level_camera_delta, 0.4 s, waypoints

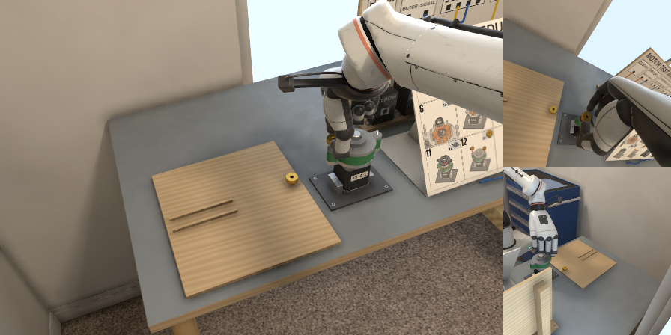R 120 504 612, 1 100 0, 0 0 100, 14, tips 24 41 155, 25 92 156, 9 62 105, -15 57 94, -30 55 84. Camera 635, -5 67 74, 100 7 0

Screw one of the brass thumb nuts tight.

R500504503501445501501t500500500i500500500m500500500r500500500l501500500
